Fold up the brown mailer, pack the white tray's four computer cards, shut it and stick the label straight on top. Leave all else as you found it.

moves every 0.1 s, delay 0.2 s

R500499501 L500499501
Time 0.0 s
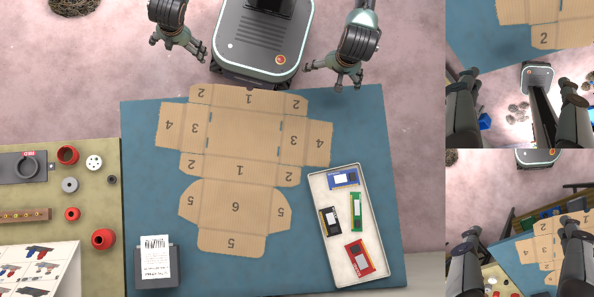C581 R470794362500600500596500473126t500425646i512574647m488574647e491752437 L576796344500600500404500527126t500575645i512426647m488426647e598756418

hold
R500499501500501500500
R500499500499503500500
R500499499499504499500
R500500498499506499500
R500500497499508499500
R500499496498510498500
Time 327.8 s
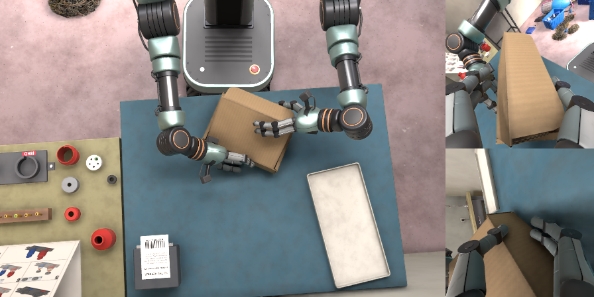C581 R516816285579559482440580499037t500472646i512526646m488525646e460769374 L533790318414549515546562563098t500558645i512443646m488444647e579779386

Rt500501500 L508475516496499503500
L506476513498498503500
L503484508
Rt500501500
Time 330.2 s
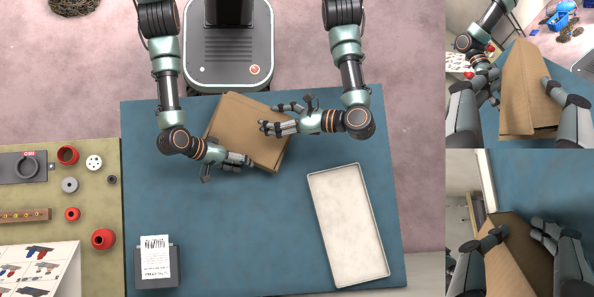C581 R516816284579559482440580499035t500473646i512526646m488525646e460769373 L532793312413546516543557570068t500545645i512460647m488460647e578776382

L500513500505496499500t500496500
L502515502506496499500t500495500
L502515502506496499500t500494500
L501509501504497499500t500494500
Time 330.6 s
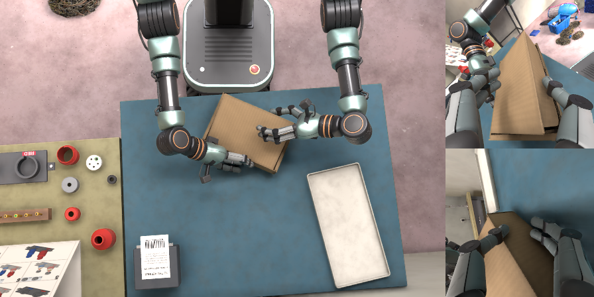C581 R516816284579559482440580499035t500474646i512526646m488525646e460769373 L533799312412545516540550577068t500545645i512460647m488460647e578776382

L500503501t500494500
Rt500499499 Lt500494500
Lt500494500
Rt500498500 L500498502500500500500t500494500
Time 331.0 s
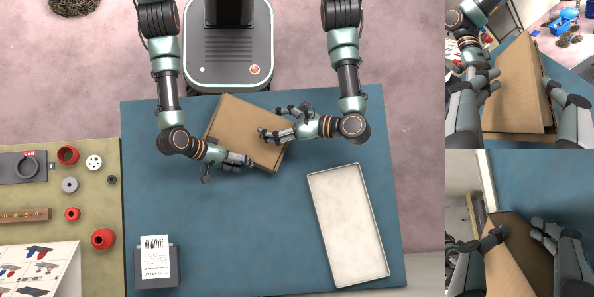C581 R516816284579559482440580499035t500474645i512526646m488525646e460769373 L533801312412546516539547579066t500543646i512460647m488460647e578776382

L502496509502498498500
L504493518505496497500t500494500
L505495523508495496500
L505499523509494495500t500501500
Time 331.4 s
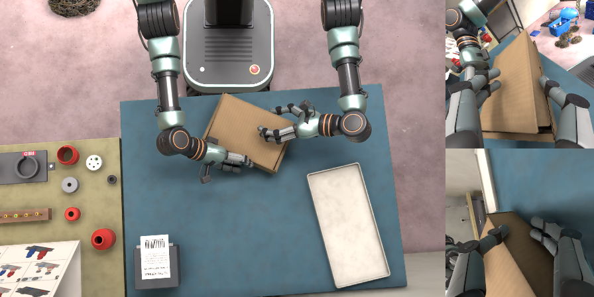C581 R516816284579559482440580499036t500473645i512526646m488525646e460769373 L534800315413547515538544582061t500538646i512460647m488460647e579779386

L503506516510494494500t500504500
L501512511510493494500
Rt500501500 L499515507510494495500
L499514505508494495500m500502500
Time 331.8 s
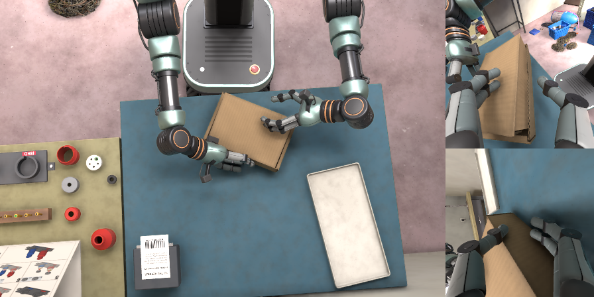C581 R516816285579559482440580499037t500472645i512526646m488525646e460769373 L535802321416552514533529590064t500540646i512460647m488458647e580782392

L499511503506496496500
L499509502504497498500m500503500
hold
Lm500504500
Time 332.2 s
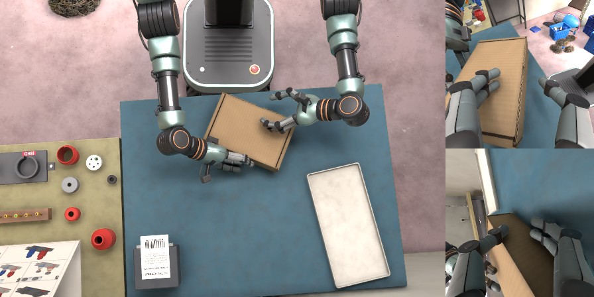C581 R516816285579559482440580499036t500473645i512526646m488525646e460769373 L535807322417554513527519594064t500541646i512460647m488458647e579783394

hold
L500502501m500505500
R498497501t500504500i500497500m500496500 L500500501t500496500i500504500m500506500
R491489502i500496500 L500489500500500499500t500488500i500512500m500512500
R483480502t500504500m500495500 L499477497499498500500t500488500i500512500m500512500
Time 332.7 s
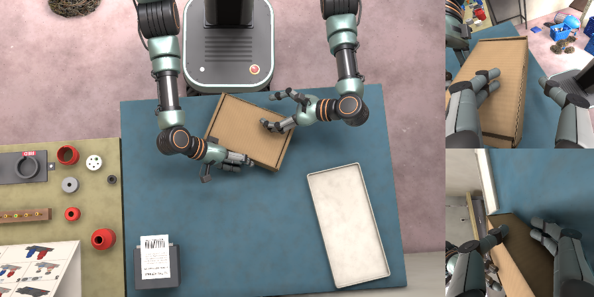C581 R516816285579559482440580499034t500474645i512526646m488525646e460769373 L535807322417554513527520594064t500540646i512461647m488458647e579784394

R478473505496498501500t500504500i500496500m500495500 L495471488493495501500t500489500i500511500m500512500
R476470508492496501500t500504500i500496500 L492473480488491502500t500495500i500506500m500505500
R478473511488494502500 L491477475485489502500t500497500m500505500
R479474512485492503500i500499500 L491479473484488502500t500495499i500504499m500503499
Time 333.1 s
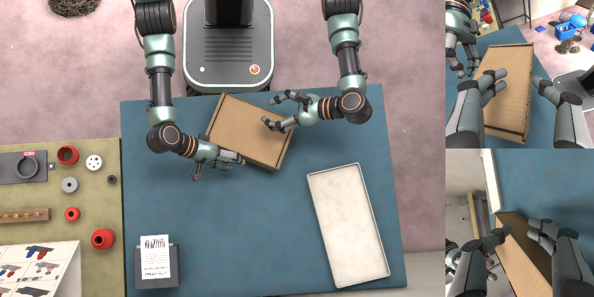C581 R507805286578559480439579491023t500480645i512520646m488519646e456773377 L533797316416554499519530593037t500527646i512474647m488472647e580783394

R480477513484492504500t500508497i500495498m500493498 L491482473485488502500t500499500i500501500m500502500
R480478513484492504500t500502500i500499500m500499500 L491484473485487502500m500501500
R479482514484492504500t500506498i500495499m500495499 L491488473484487502500t500502500i500499500
R478484515484491503500t500496502i500500502m500503501 L491491473484488502500
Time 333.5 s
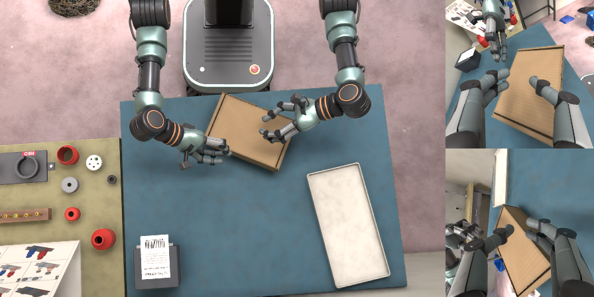C581 R498796291577558475437570467015t500484644i512518645m488515646e452778383 L530790303417549473502550587033t500525646i512475647m488474646e578784395

R478488515484492503500 L491495473484488502500
R478489515484492503500i500502501 L490499473484488502500
R479492515484492504500 L490503474485488502500
R478493516484492504500 L491505473485488502500
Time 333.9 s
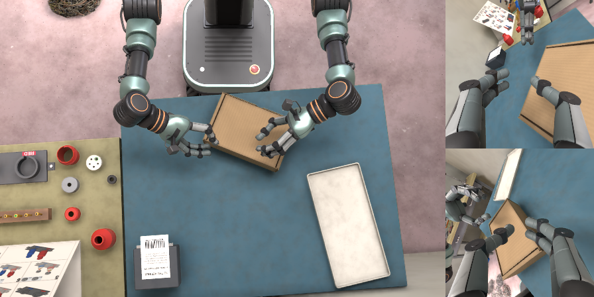C581 R490792296578556472438559447019t500481646i512517647m488517646e445782389 L527788293422540453489566574034t500526645i512475647m488475646e572786397

R478494516484492504500 L491508473485488502500
R477494516484492503500 L491509473484488502500
R478494516484492503500 L490510473484488502500
R478495516484492504500 L491510475486488502500
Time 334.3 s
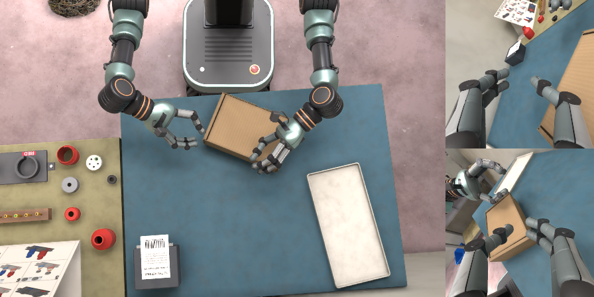C581 R481789302578553468443541429020t500481646i512518647m488518646e435785396 L523791280430525433476580555034t500526645i512475647m488475646e564787398

R478495516484492504500 L495506484491492501500
R478495516484492504500
R479494516484492503500
R479494516484492503500
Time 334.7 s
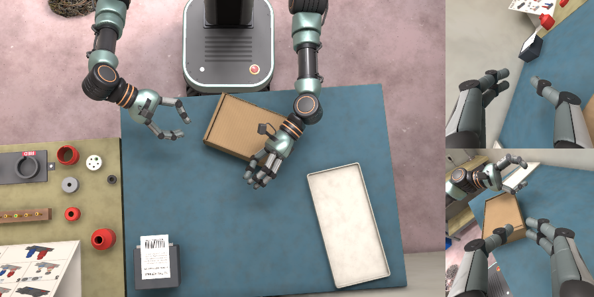C581 R472788308579550465450520416020t500481646i512518647m488518646e423785404 L521794273438515423470586541034t500526645i512475647m488475646e559786397

R479495516484492504500
R480495515485492504500
R488496510490495502500
R496498504
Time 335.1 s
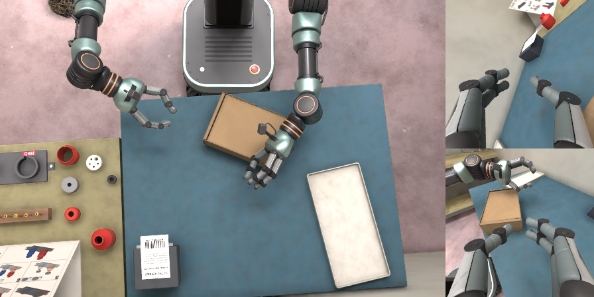C581 R462785315581545463461495408020t500481646i512518647m488518646e409782412 L521794273438515423470586541034t500526645i512475647m488475646e559786398

hold
hold
hold
B501500499
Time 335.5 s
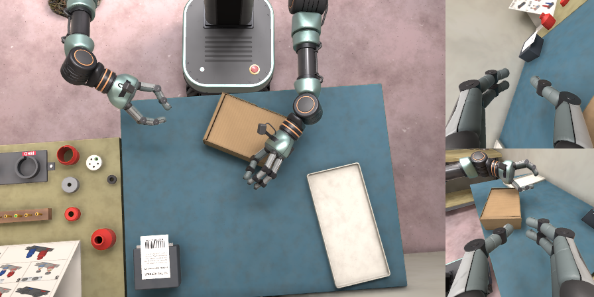C581 R462785315581545463461494408020t500481646i512518647m488518646e407781413 L521794273438515423470586541034t500526645i512475647m488475646e559786398

B507499490
B519498474
B534496456
B545495443
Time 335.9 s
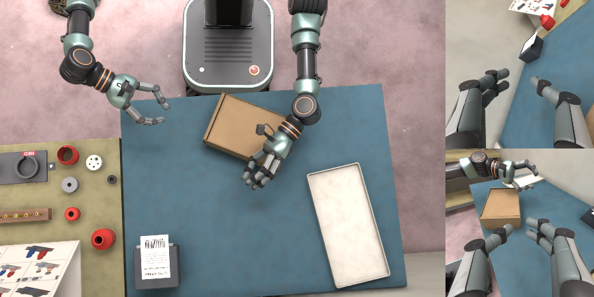C581 R458784315580545460458494409020t500481646i512518647m488518646e406781413 L515793271435514425471586542034t500526645i512475647m488475646e557786393

B552494434
B552493432
B548493437
B541494445
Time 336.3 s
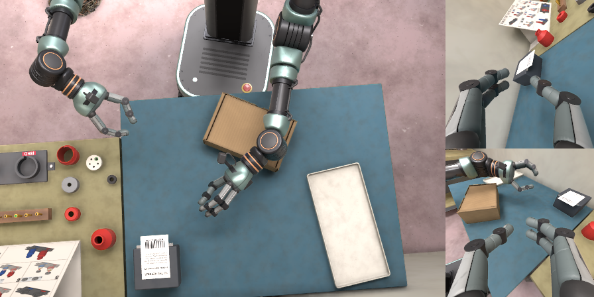C581 R428786302571545445441495419020t500481646i512518647m488518646e399781411 L476795248422515439480586547034t500526645i512475647m488475646e544786365

B529497461
B513499481
hold
hold
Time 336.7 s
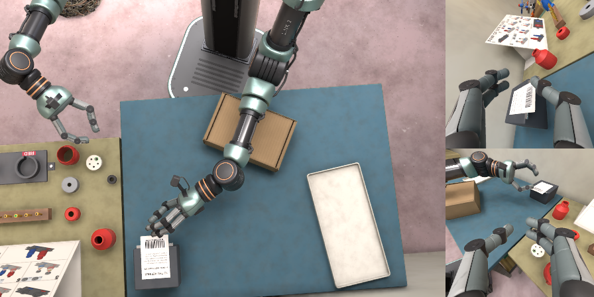C581 R412786301565545439434495425020t500481646i512518647m488518646e393781412 L454794242416515447485586549034t500526645i512475647m488475646e532786349

hold
hold
hold
hold
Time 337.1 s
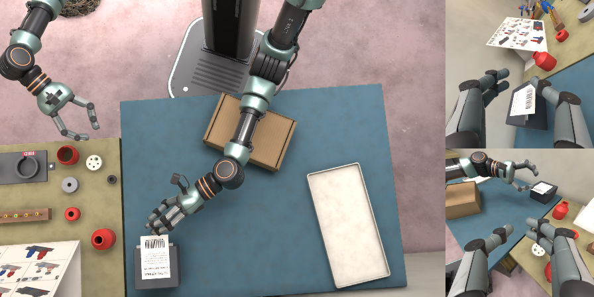C581 R414785302565545439434494425020t500481646i512518647m488518646e393781412 L456793244416515447484586549034t500526645i512475647m488475646e532786349

hold
hold
hold
hold
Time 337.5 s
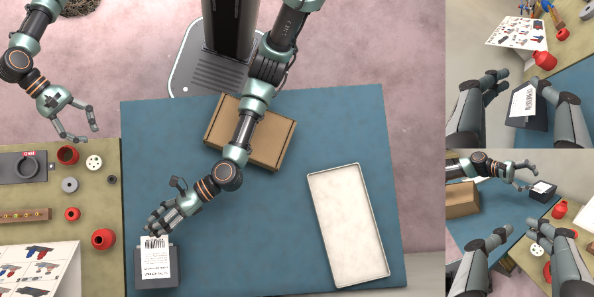C581 R413785302565545439434494425020t500481646i512518647m488518646e393781412 L456794243416515447484586549034t500526645i512475647m488475646e532786349

L501512498
L501524495
L502530493499500501500
L502527492497500501500
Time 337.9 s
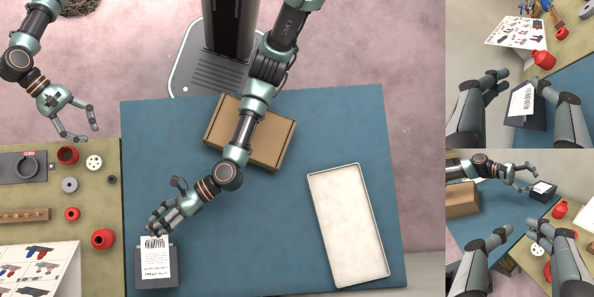C581 R413785302565545439434494425020t500481646i512518647m488518646e393781412 L456799242416515447484586549034t500526645i512475647m488475646e532786347

L502520490495501500500
L502510486492500499500
L502503484490500499500
L502502485491500499500
